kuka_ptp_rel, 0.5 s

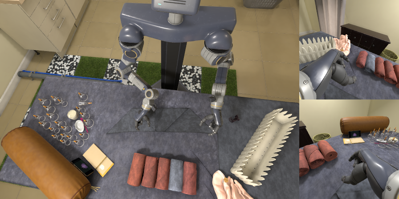R joints -89 -20 41 112 -38 -82 123, 426 -132 106, 54 25 -80, 51 -86 8, 38, tips 15 10 125, 15 83 126, 6 44 74, -10 40 66, -21 39 60. L joints -48 -39 50 133 15 -47 76, 409 241 214, 52 -51 -69, -72 -69 -3, 36, tips 15 -11 124, 15 -82 125, 6 -44 74, -10 -40 66, -22 -39 60. Torso joints 479. Camera 653 18 1135, -38 -13 -92, -16 99 -7

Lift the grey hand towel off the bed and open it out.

R: PTP_REL {A1 1.95, A2 -21.03, A3 -16.44, A4 1.87, A5 -6.35, A6 20.19, A7 23.59}
R: GRIP(38.1)
L: PTP_REL {A1 7.73, A2 -4.67, A3 -2.31, A4 -3.84, A5 6.64, A6 15.26, A7 1.80}
L: GRIP(36.2)
